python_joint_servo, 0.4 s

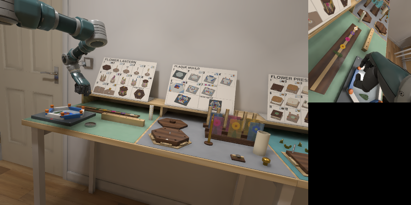R joints 88 22 -111 85 -102 91 -20, 554 -90 108, 4 19 -98, -6 -98 -19, 12, tips 18 28 107, 18 65 108, 6 43 74, -10 40 66, -21 39 59. Torso joints 813. Base. Camera -366 -767 334, 95 24 -20, 26 -96 10
arm.servo_j([1.530, 0.384, -1.945, 1.481, -1.778, 1.594, -0.354])
arm.gripper.move(0.012)
arm.move_thumb(0.018, 0.028, 0.107)
arm.move_index(0.018, 0.065, 0.108)
arm.move_middle(0.006, 0.043, 0.074)
arm.move_ring(-0.010, 0.040, 0.066)
arm.move_little(-0.021, 0.039, 0.059)
torso.move(0.813)
base.move(0.000, 0.000, 0.000)

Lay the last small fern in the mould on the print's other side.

arm.servo_j([1.486, 0.286, -2.048, 1.196, -1.965, 1.518, -0.444])
arm.move_middle(0.006, 0.044, 0.074)
arm.move_little(-0.020, 0.039, 0.059)
